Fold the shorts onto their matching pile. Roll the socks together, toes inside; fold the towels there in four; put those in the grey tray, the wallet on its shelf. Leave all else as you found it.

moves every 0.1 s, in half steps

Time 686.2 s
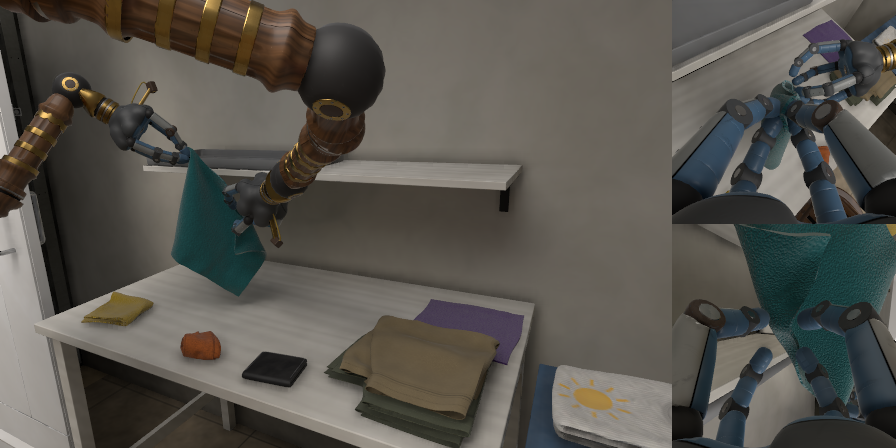C515 R441563533449542575425436485050t500464679i534500679m500534679r466500679e503489389 L403525537580558517559430460002t500510680i513497681m502489680r489503682e301557465

Rm500499500r501500500
hold
hold
hold
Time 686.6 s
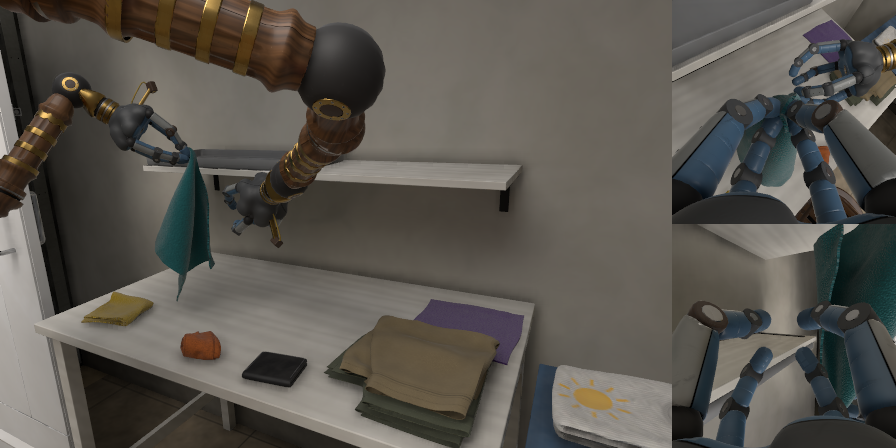C515 R441563533449542575425436485046t500467679i533500679m500533679r467500679e503489389 L403525537580558517559430460002t500510680i513497681m502489680r489503682e301557465

hold
hold
hold
hold
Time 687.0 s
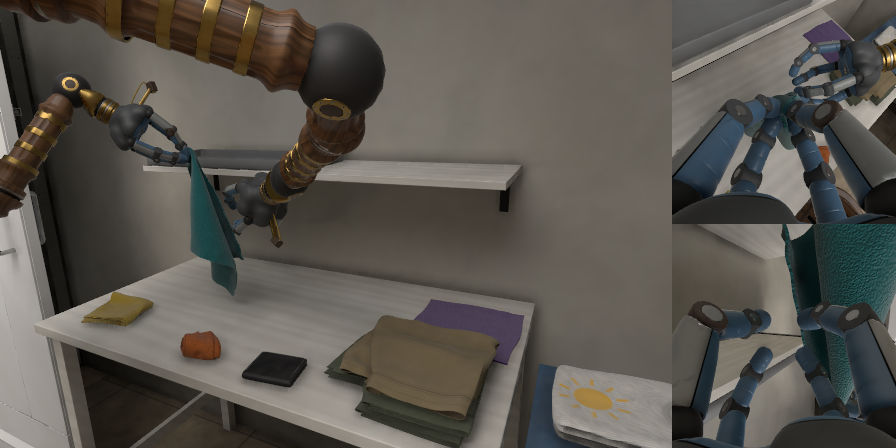C515 R441563533449542575425436485046t500467679i533500679m500533679r467500679e503489389 L403525537580558517559430460002t500510680i513497681m502489680r489503682e301557465

hold
R501502493502500499500
R504506486504502500500
R506512481506502503500
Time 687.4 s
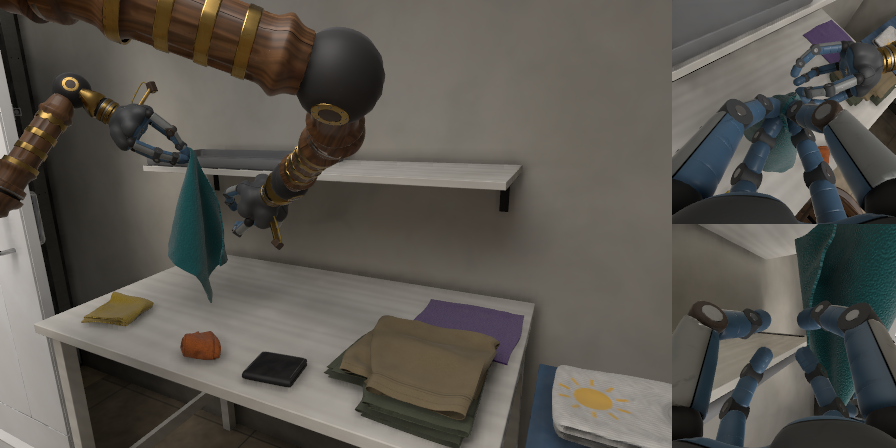C515 R442564531449541576425436484046t500467679i533500679m500533679r467500679e502491386 L403525537580558517559430460002t500510680i513497681m502489680r489503682e301557465

R508514477507502505500
R510516476507502505500
R507516476509502504500
R507516476509502504500
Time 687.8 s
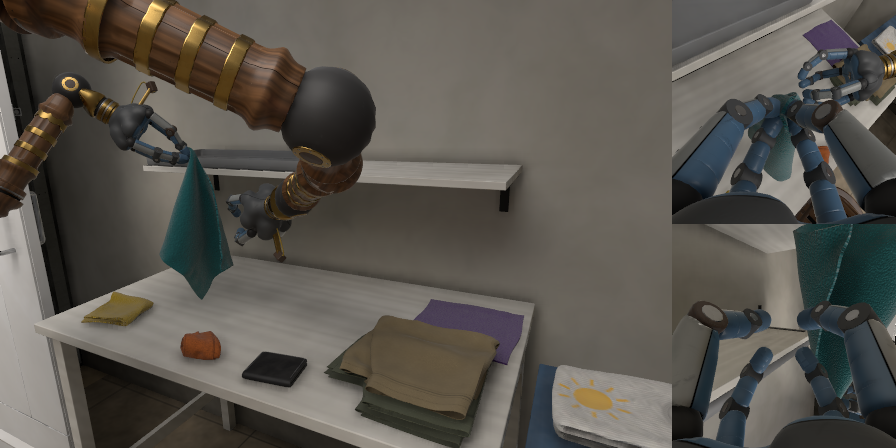C515 R444568526449534579427434482046t500467679i533500679m500533679r467500679e498503376 L403525537580558517559430460002t500510680i513497681m502489680r489503682e301557465

R507516476507504505500
R508516477507502505500
R510518476506502503500
R510516476506502503500
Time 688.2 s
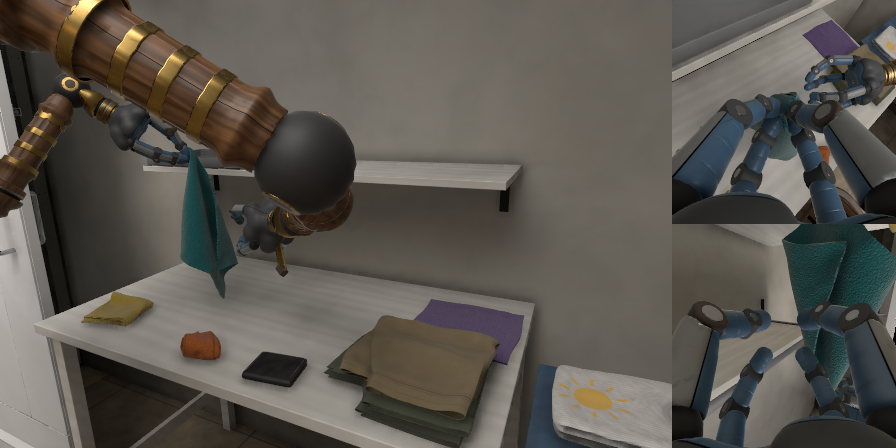C515 R447571522449529581429433480046t500467679i533500679m500533679r467500679e492514367 L403525537580558517559430460002t500510680i513497681m502489680r489503682e301557465

R507514476507502505500
R508514480506502503500
R507512483505502502500
R502508487504502503500
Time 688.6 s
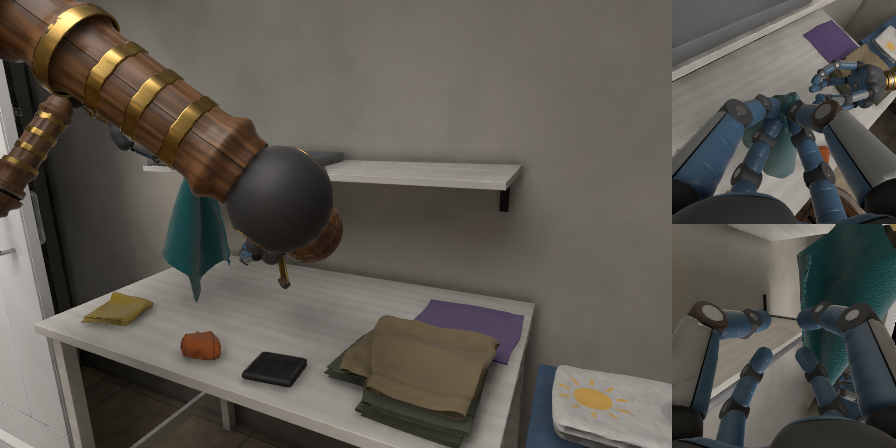C515 R449575517450523584431432477046t500467679i533500679m500533679r467500679e486522360 L403525537580558517559430460002t500510680i513497681m502489680r489503682e301557465

R500504491504502503500
hold
hold
hold
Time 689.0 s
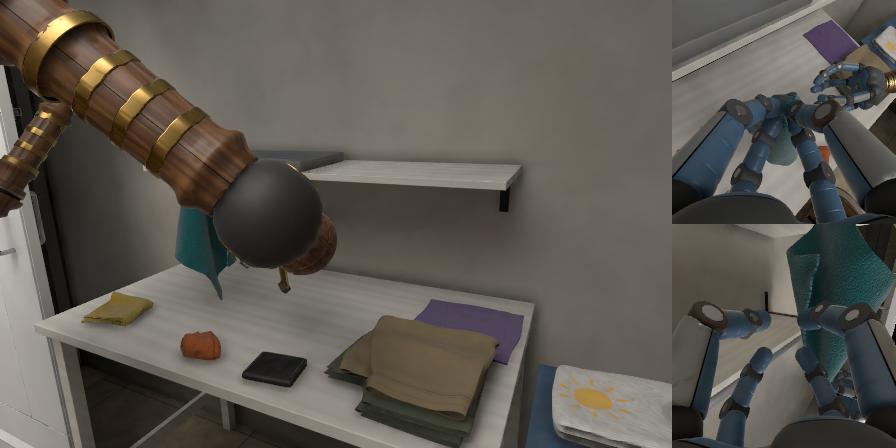C515 R450576516451521585431431477046t500467679i533500679m500533679r467500679e484524358 L403525537580558517559430460002t500510680i513497681m502489680r489503682e301557466

hold
hold
hold
hold
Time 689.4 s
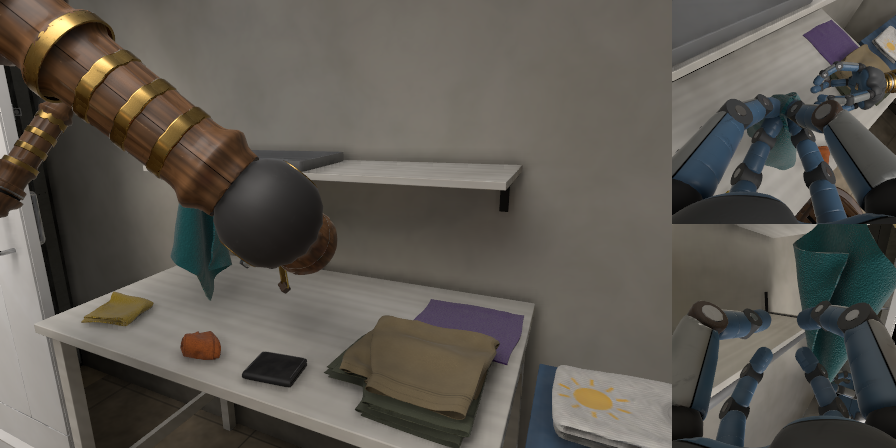C515 R450576516451521585431431477046t500467679i533500679m500533679r467500679e484524358 L403525537580558517559430460002t500510680i513497681m502489680r489503682e301557466

hold
hold
hold
hold
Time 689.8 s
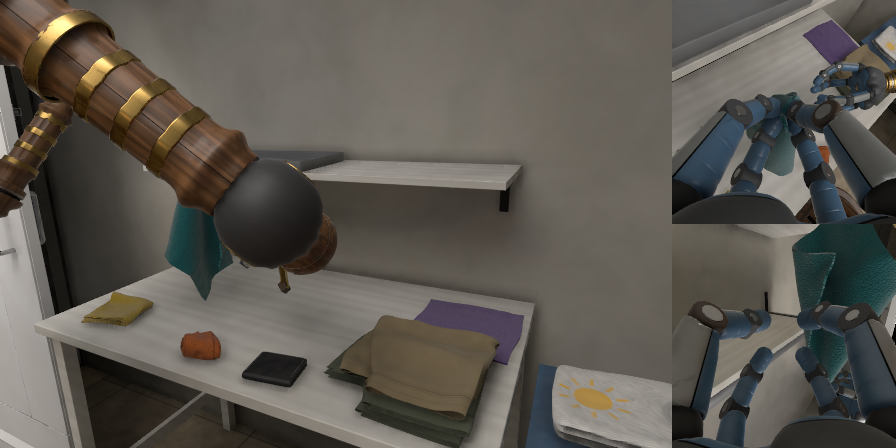C515 R450576516451521585431431477046t500467679i533500679m500533679r467500679e484524359 L403525537580558517559430460002t500510680i513497681m502489680r489503682e301557466

hold
hold
hold
hold
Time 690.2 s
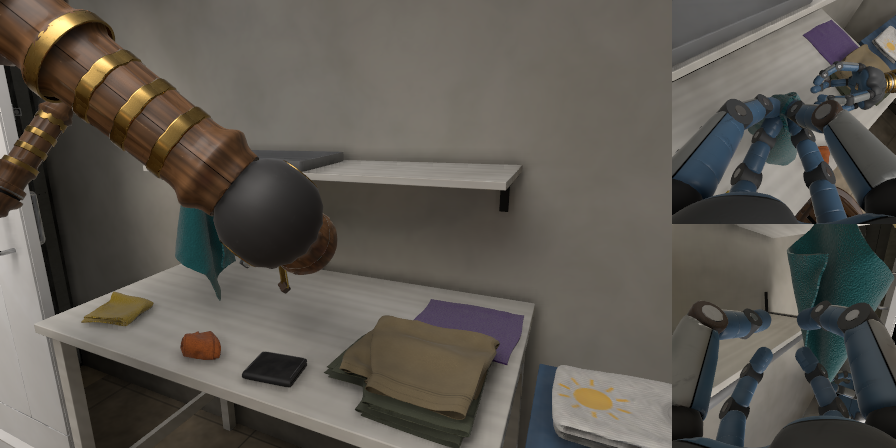C515 R450576516451521585431431477046t500467679i533500679m500533679r467500679e484524359 L403525537580558517559430460002t500510680i513497681m502489680r489503682e301557466

hold
hold
hold
hold
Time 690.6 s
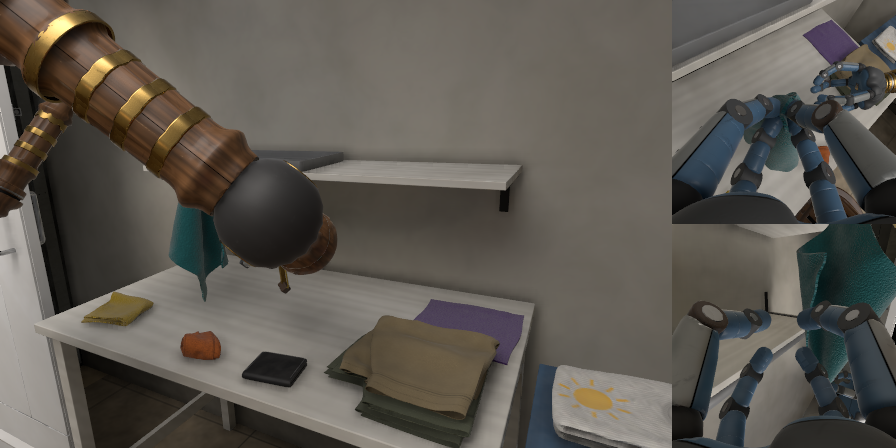C515 R450576516451521585431431477046t500467679i533500679m500533679r467500679e484524359 L403525537580558517559430460002t500510680i513497681m502489680r489503682e301557466

hold
hold
hold
hold
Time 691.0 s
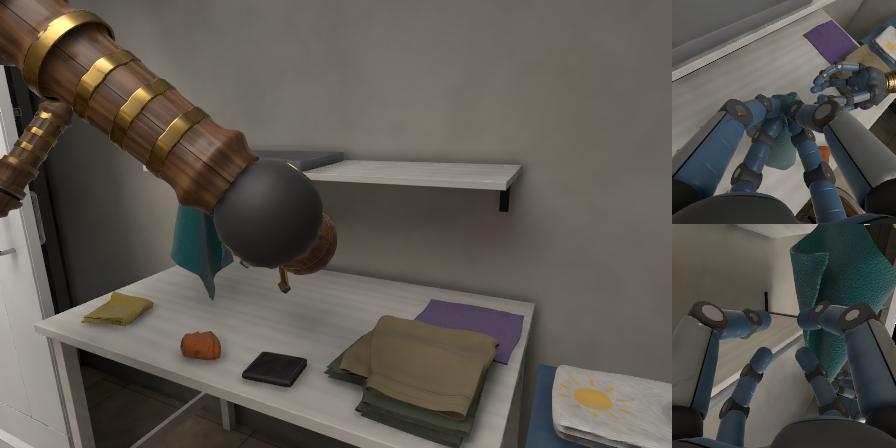C515 R450576516451521585431431477046t500467679i533500679m500533679r467500679e484524359 L403525537580558517559430460002t500510680i513497681m502489680r489503682e301557466

hold
hold
hold
hold
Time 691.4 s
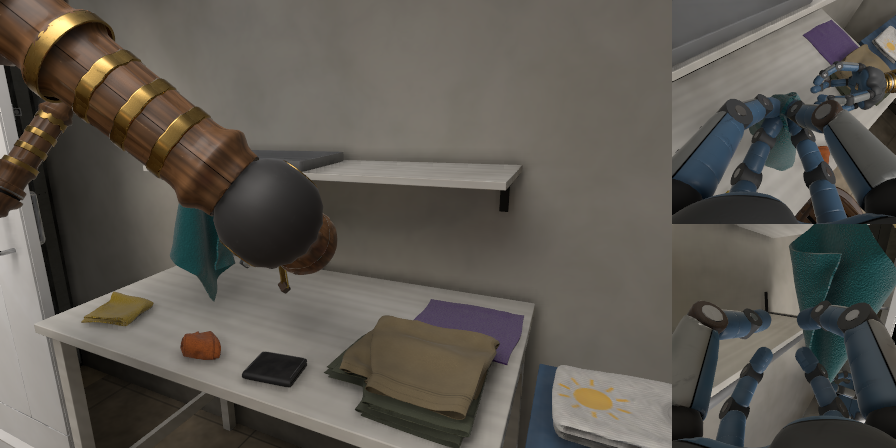C515 R450576516451521585431431477046t500467679i533500679m500533679r467500679e484524359 L403525537580558517559430460002t500510680i513497681m502489680r489503682e301557466

hold
hold
hold
hold
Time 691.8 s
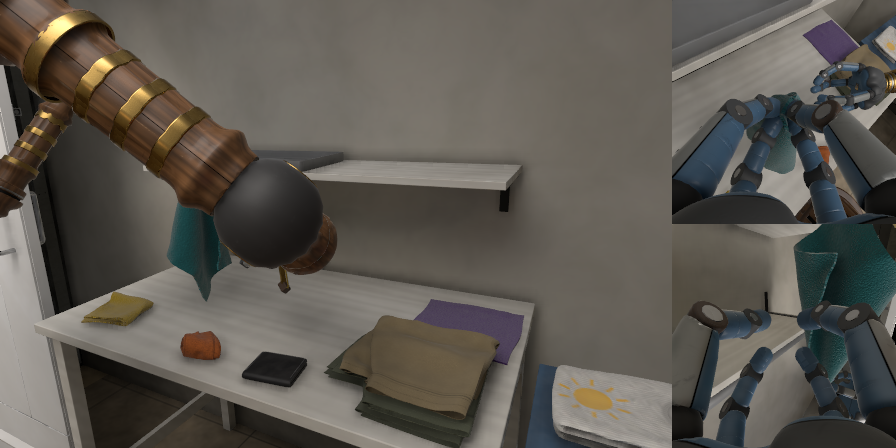C515 R450576516451521585431431477046t500467679i533500679m500533679r467500679e484524359 L403525537580558517559430460002t500510680i513497681m502489680r489503682e301557466

hold
hold
hold
hold
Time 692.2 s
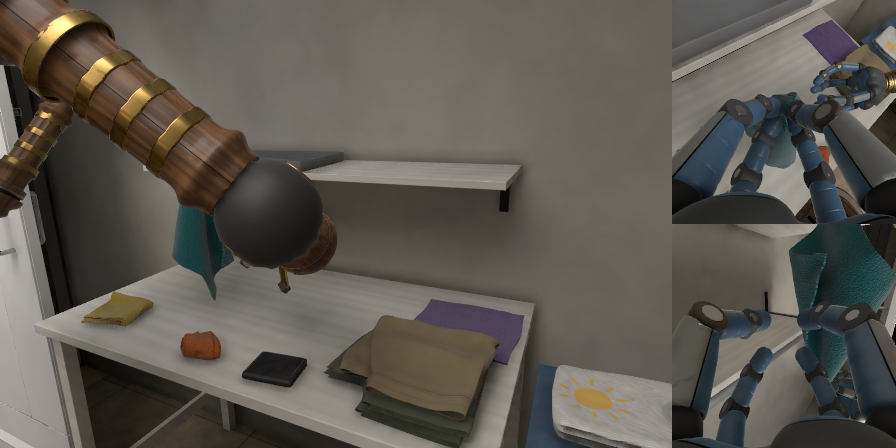C515 R450576516451521585431431477046t500467679i533500679m500533679r467500679e484524359 L403525537580558517559430460002t500510680i513497681m502489680r489503682e301557466

hold
hold
hold
hold
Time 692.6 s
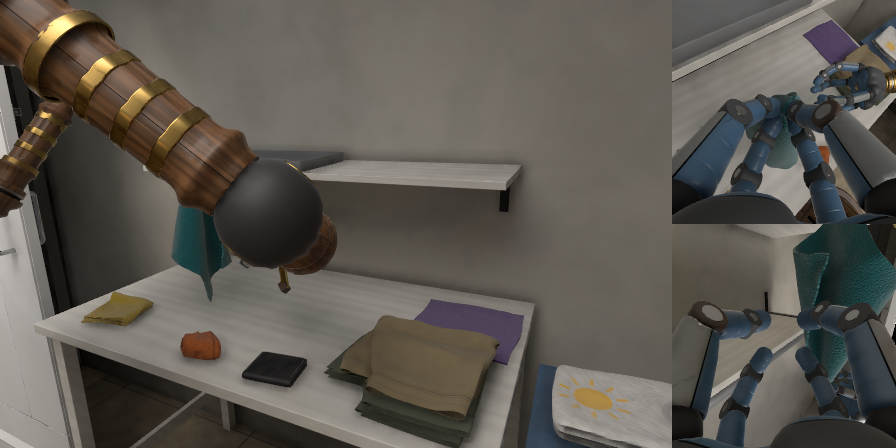C515 R450576516451521585431431477046t500467679i533500679m500533679r467500679e484524359 L403525537580558517559430460002t500510680i513497681m502489680r489503682e301557466

hold
hold
hold
hold
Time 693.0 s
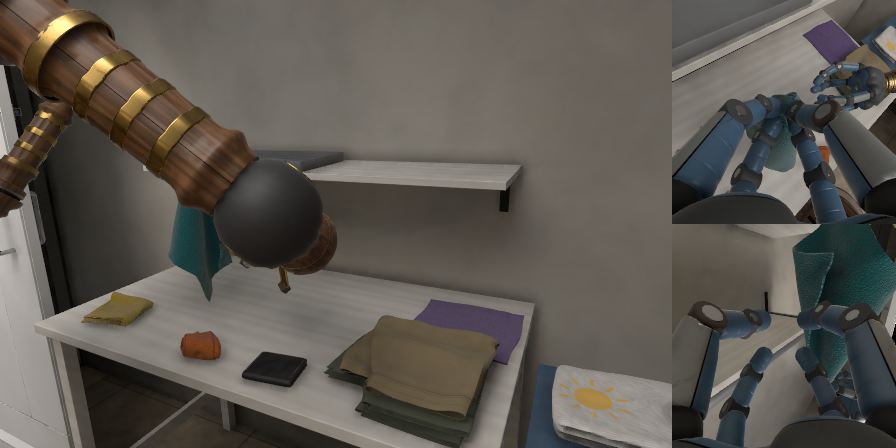C515 R450576516451521585431431477046t500467679i533500679m500533679r467500679e484524359 L403525537580558517559430460002t500510680i513497681m502489680r489503682e301557466

hold
hold
hold
hold
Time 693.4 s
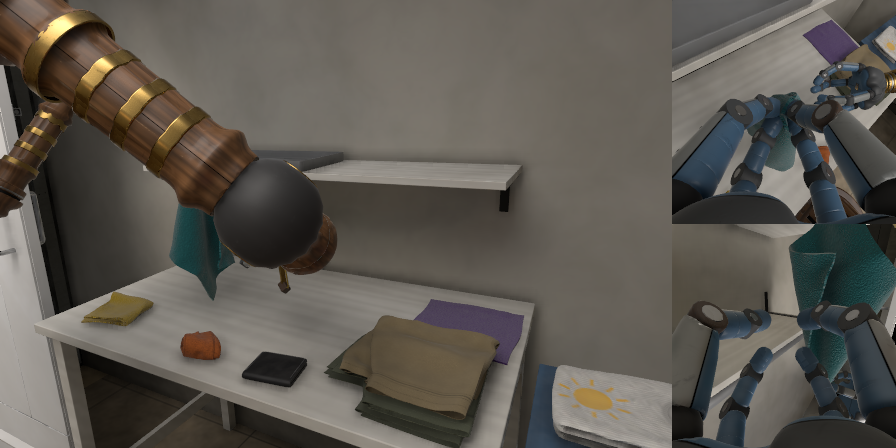C515 R450576516451521585431431477046t500467679i533500679m500533679r467500679e484524359 L403525537580558517559430460002t500510680i513497681m502489680r489503682e301557466

hold
hold
R491502500500502500500 L496496497500498500500
R484504499501506502500 L495494496500494500500
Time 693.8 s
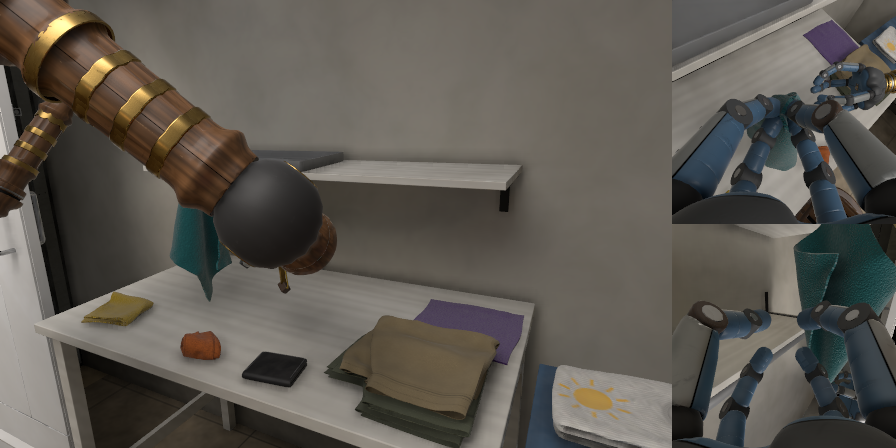C515 R449576516451521585431431477046t500467679i533500679m500533679r467500679e484525358 L403525537580558518560430461002t500510680i513497681m502489680r489503682e301557465

R475506500501510502500 L494494494499492498500
R470508500501514502500 L494492492499492498500
R468510499502514504500 L494490492500492500500
R466510500504514503500 L494490494502490499500
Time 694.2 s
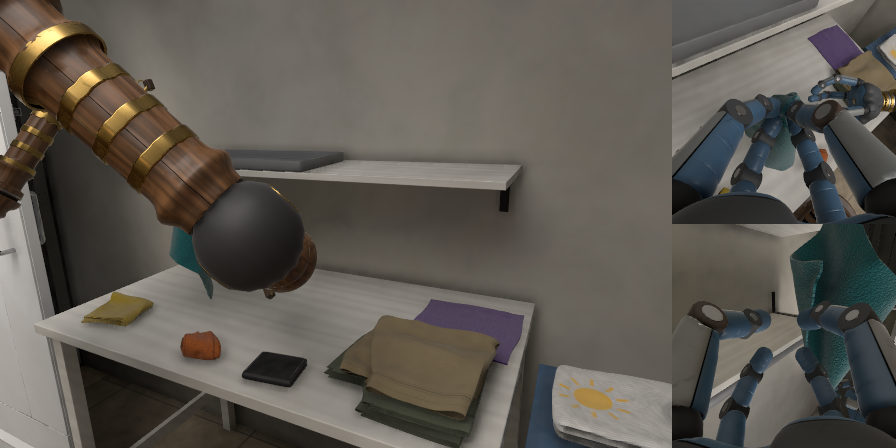C515 R444578516458519589431430483046t500467679i533500679m500533679r467500679e478530355 L402524536579558522562430465002t500510680i513497681m502489680r489503682e301558464

R469510501503514501500 L494490494502490499500
R467508502502514504500 L496490493500490500500
R469510501502514504500 L496490493500490500500
R467512502502514504500 L496490493500490500500
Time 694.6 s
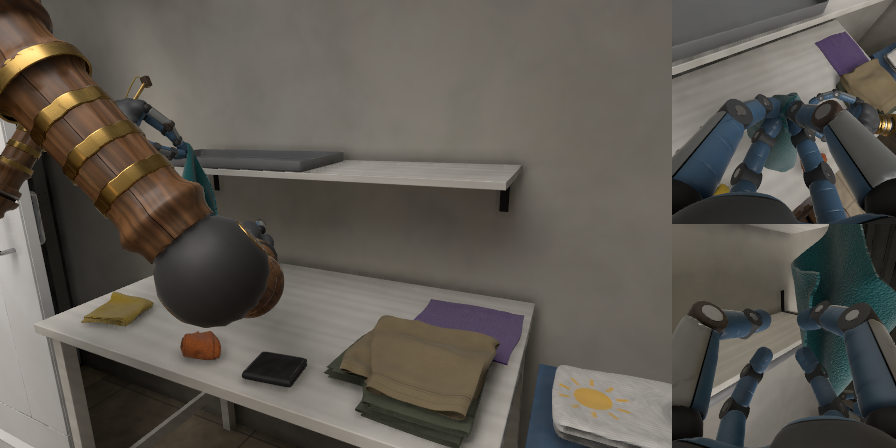C515 R438580517468516593431429489046t500467679i533500679m500533679r467500679e469538352 L402522535577557528564430469002t500510680i513497681m502489680r489502682e302558462

R469510501501516502500 L494492494500490500500
R467510502501516502500 L494492492500490500500
R466510500502514504500 L494490492500492500500
R466510500504514503500 L496490493500492500500
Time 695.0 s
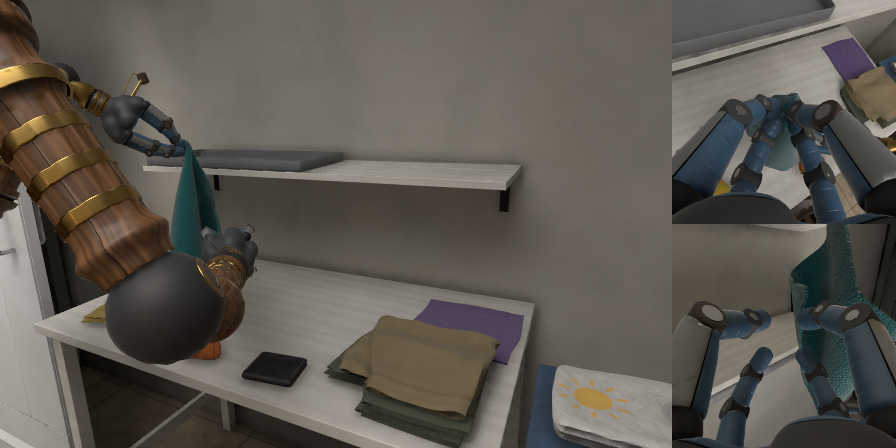C515 R432583518478515597432427496046t500467679i533500679m500533679r467500679e457546349 L401520534574558534566430474002t500510680i513497681m502489680r489502682e303559460

R469510501503514501500 L496490493500490500500
R467510502502514504500 L495490491500490500500
R470510500502512504500 L494492494502492499500
R476508501501510502500 L495494496502492499500
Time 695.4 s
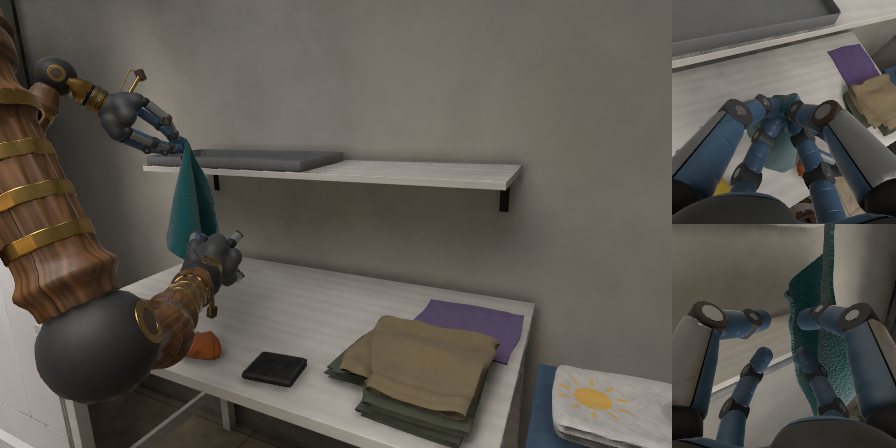C515 R425585518488512599433426501046t500467679i533500679m500533679r467500679e441554347 L401519533572557539568430479002t500510680i514497681m502489680r489502682e303559459

R482506500500508500500 L497494495500494500500
R487504500501506502500 L498494496500496500500
R491500500
hold
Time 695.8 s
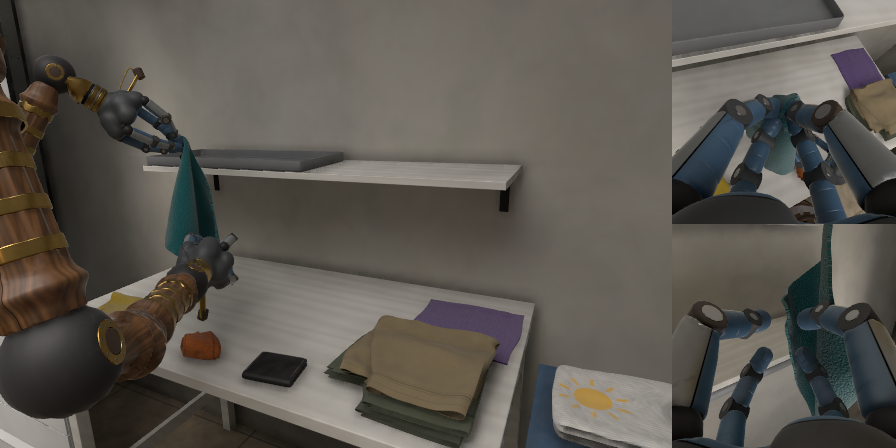C515 R423587518493512599434425504046t500467679i533500679m500533679r467500679e433557347 L401518533571557541568430481002t500510680i514497681m502489680r489502682e304559459

hold
hold
hold
R499498498
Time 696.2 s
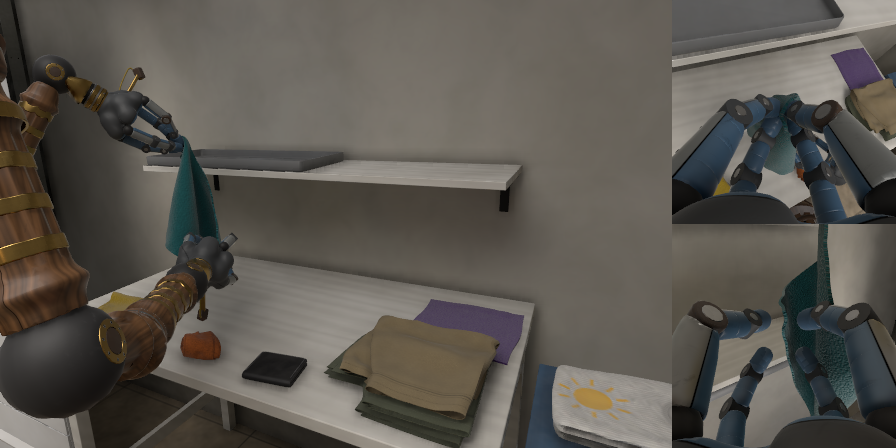C515 R423587518492512599434425504046t500467679i533500679m500533679r467500679e433557347 L401518533571557541568430481002t500510680i514497681m502489680r489502682e304559459

R501498497 L498498496
hold
hold
hold
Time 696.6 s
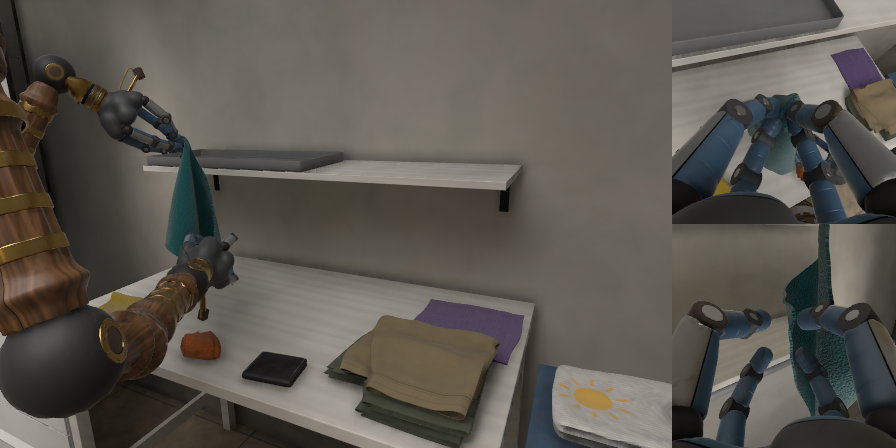C515 R423586518492512599434425504046t500467679i533500679m500533679r467500679e434557347 L401518532571557541568430481002t500510680i514497681m502489680r489502682e304559459

hold
hold
hold
hold
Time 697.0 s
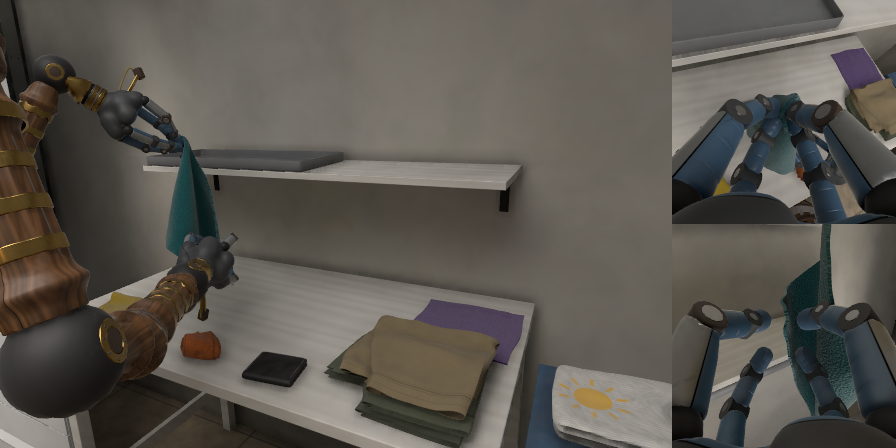C515 R423586518492512599434425504046t500467679i533500679m500533679r467500679e434557347 L401518532571557541568430481002t500510680i514497681m502489680r489502682e304559459

hold
hold
hold
hold
hold
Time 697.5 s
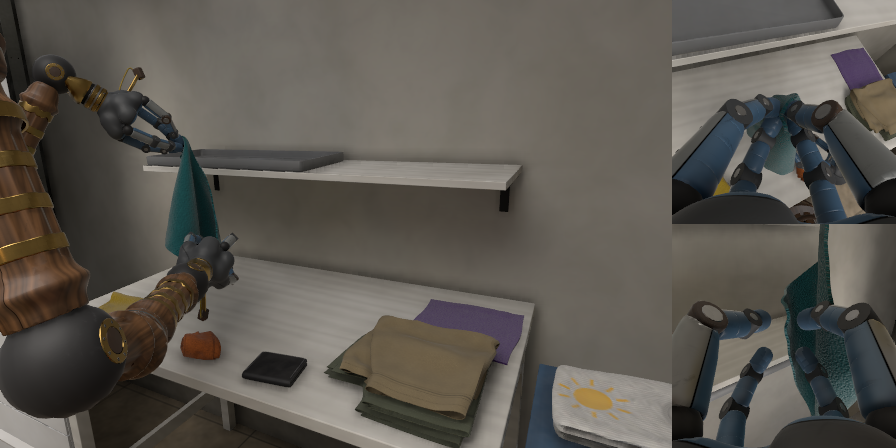C515 R423586518492512599434425504046t500467679i533500679m500533679r467500679e433557347 L401518532571557541568430481002t500510680i514497681m502489680r489502682e304559459

R497500504
R496500509
R493500517
R493500522
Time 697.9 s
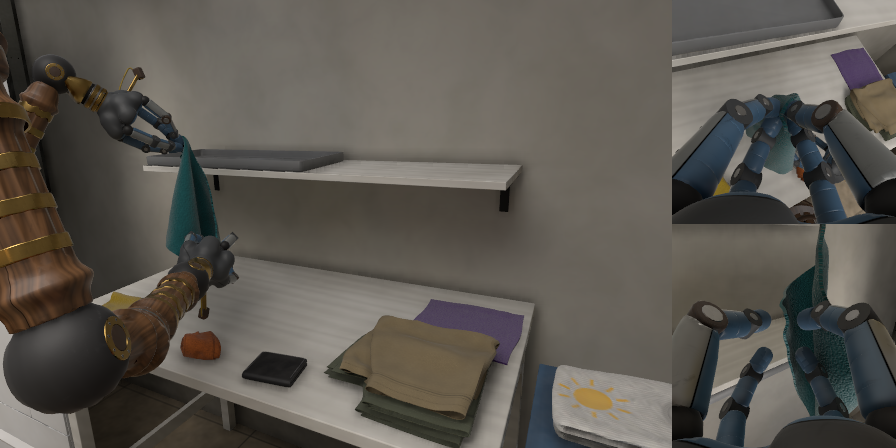C515 R423587521492512599434425504046t500467679i533500679m500533679r467500679e433557349 L401518532571557541568430481002t500510680i514497681m502489680r489502682e304559459

R494500523
R496500522500502500500
R496500522
R494500523
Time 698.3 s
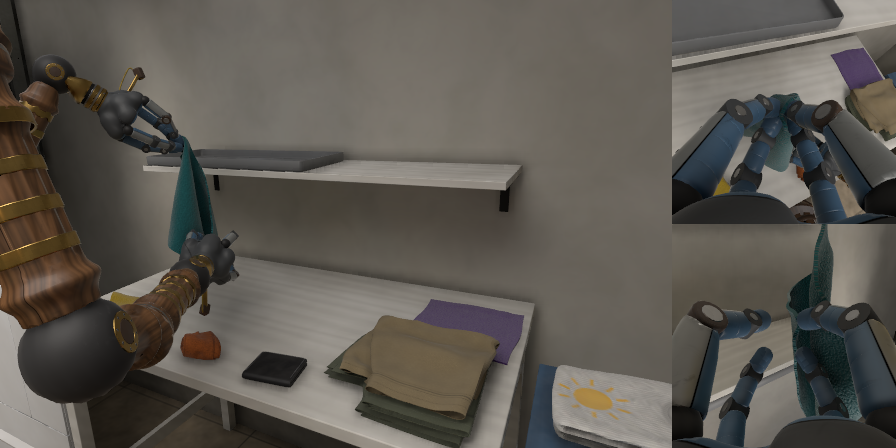C515 R422587526493512599434425504046t500467679i533500679m500533679r467500679e433558354 L401518532571557541568430481002t500510680i514497681m502489680r489502682e304559459

R496500522
R498502522
R497502520
R496500518
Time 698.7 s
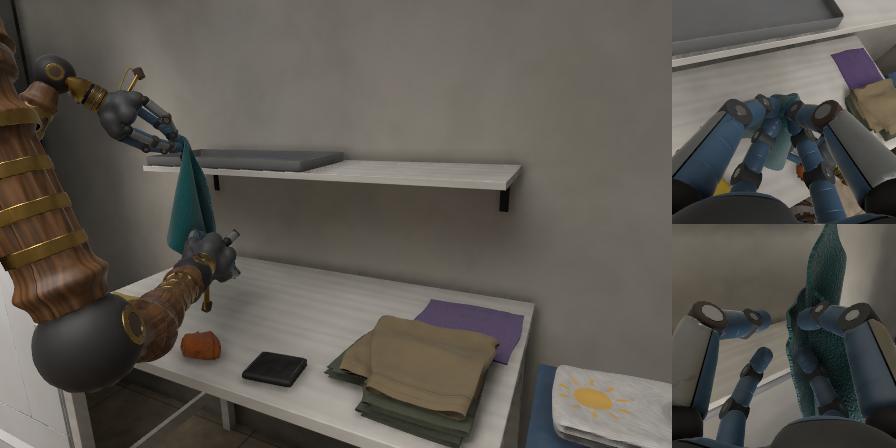C515 R421588532493512599434425504046t500467679i533500679m500533679r467500679e432559360 L401518533571557541568430481002t500510680i514497681m502489680r489502682e304559459

R498500513
R499500507
hold
hold
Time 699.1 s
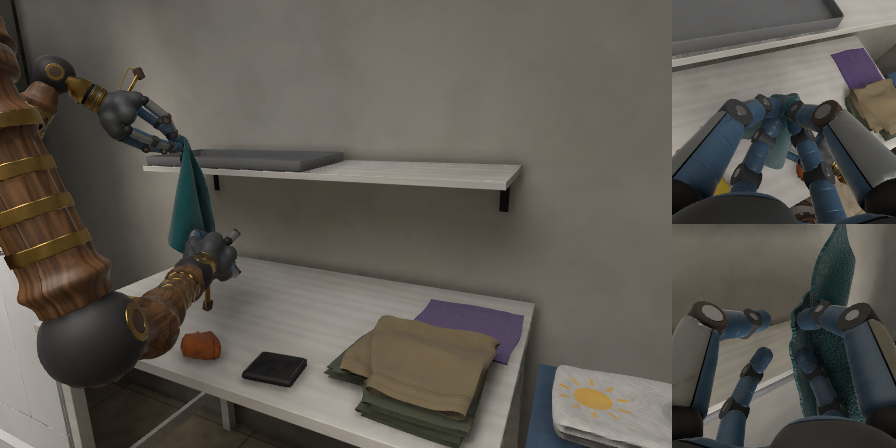C515 R421588534493512599434425504046t500467679i533500679m500533679r467500679e432559362 L401518532571557541568430481002t500510680i514497681m502489680r489502682e304559459

hold
R499498498t500504500i496500500m500497500r503500500
Rt500505500i494500500m500495500r505500500
Rt500505500m500495500
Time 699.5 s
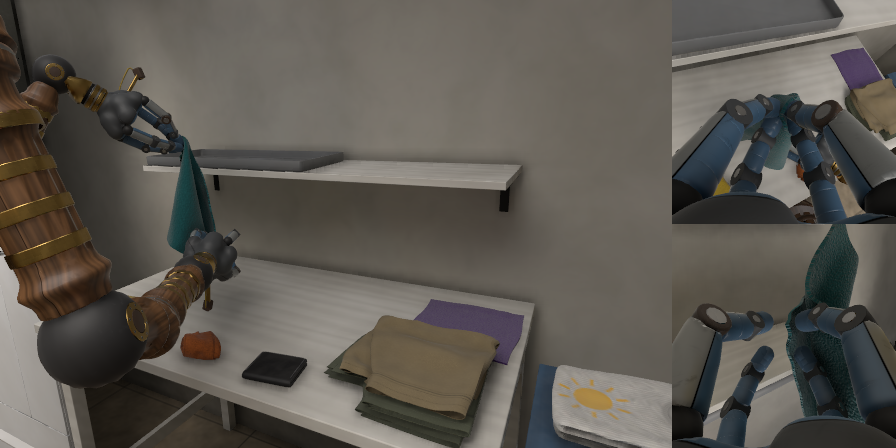C515 R421588534493512599434425504039t500471679i529500679m500530679r470500679e432559362 L401518532571557541568430481002t500510680i514497681m502489680r489502682e304559459

Rt500505500i494500500m500495500r505500500
Rt500505500i494500500m500495500r505500500
Rt500505500i494500500m500495500r505500500
Rt500505500i494500500m500495500r505500500
